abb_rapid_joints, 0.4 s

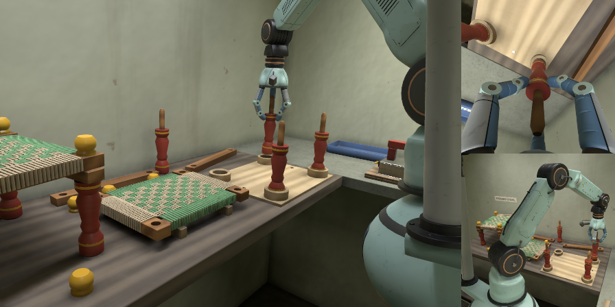R joints 19 28 87 3 57 -29, 503 -182 165, 0 -1 -100, 99 14 0, 35, tips 0 -25 146, 22 12 146, -23 13 146. Torso joints 252. Base. Camera -198 674 322, 69 -68 -25, -69 -72 5
MoveAbsJ [19.4,28.2,86.5,3.1,56.7,-29.1], vmax, fine, tool0;
g_MoveTo 35.1;
Set_thumb [0.0,-25.4,146.0];
Set_index [22.1,12.3,145.6];
Set_middle [-22.6,12.8,145.5];
Set_torso [252.2];
Set_base [0.0,0.0,0.0];

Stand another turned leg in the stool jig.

MoveAbsJ [19.3,30.4,87.5,3.2,53.4,-29.2], vmax, fine, tool0;
g_MoveTo 20.6;
Set_thumb [0.0,-18.5,142.9];
Set_index [14.1,8.1,142.7];
Set_middle [-15.5,8.9,143.0];
